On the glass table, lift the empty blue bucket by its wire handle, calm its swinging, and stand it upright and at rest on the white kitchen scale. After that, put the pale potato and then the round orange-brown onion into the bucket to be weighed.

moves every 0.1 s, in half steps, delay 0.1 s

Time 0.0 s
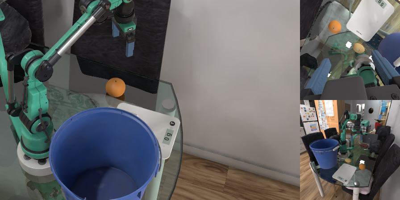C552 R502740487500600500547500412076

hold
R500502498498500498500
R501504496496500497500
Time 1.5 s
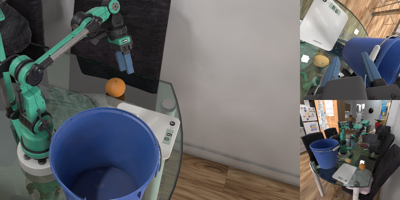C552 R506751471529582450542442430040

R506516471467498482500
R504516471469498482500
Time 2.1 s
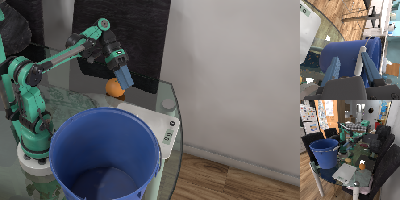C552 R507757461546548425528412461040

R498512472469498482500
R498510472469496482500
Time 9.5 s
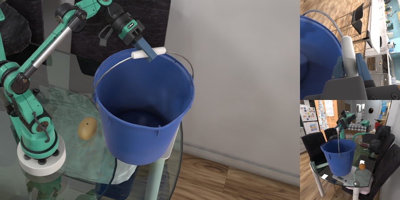C552 R522714451570546446517415450020

R508504515500494500500
R505504507
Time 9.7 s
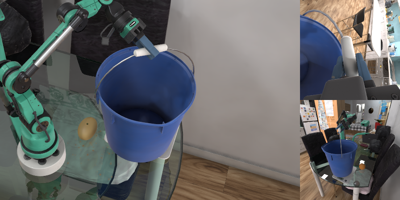C552 R523715454572546448519415451020

R503502504
R500500502
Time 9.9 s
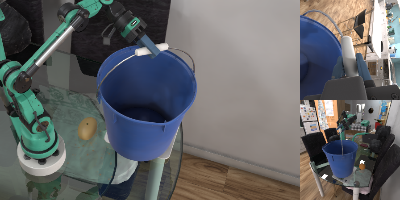C552 R524716455573546449520415451020

hold
hold
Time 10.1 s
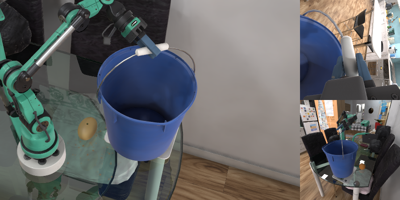C552 R524716455573546449520415451020

R497502504497500496500
R493508509493498495500
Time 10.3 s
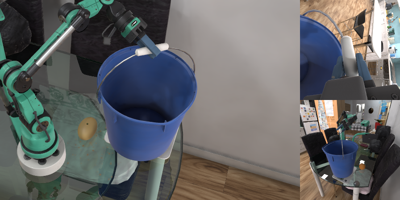C552 R524716455573546449520415451020

R490510517487498494500
R489508522481500492500
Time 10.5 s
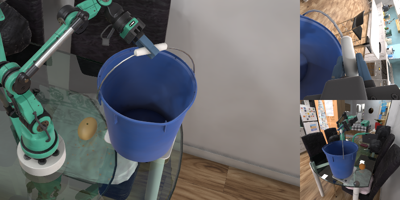C552 R523717457574542448518413454020

R489506524481500492500
R491506523481500492500
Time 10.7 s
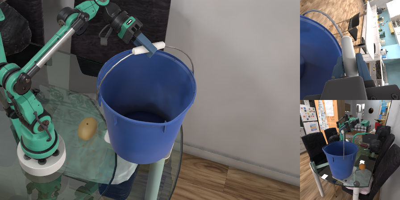C552 R522718459576536445515409461020

R493506521485500494500
R496504515489500495510
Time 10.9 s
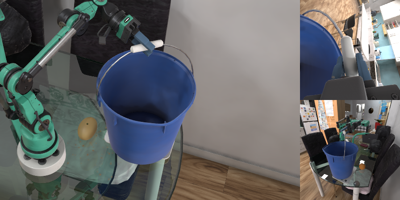C552 R521719462576530443513406468020

R497502506494500497508
hold
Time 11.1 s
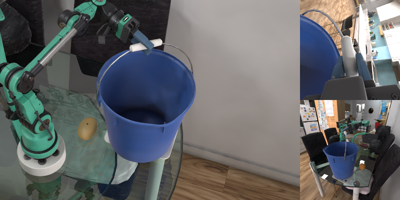C552 R520719463577528442511405470020

hold
R500500502
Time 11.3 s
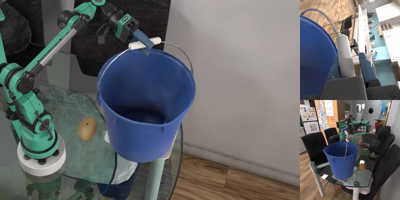C552 R520719463577527442511405471030

R497504510502500502500
R493510521509500505500
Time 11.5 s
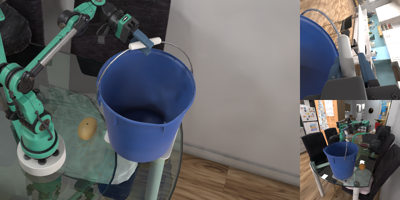C552 R520719463577527442511405471028

R490520532519500508500
R489528540528500510500
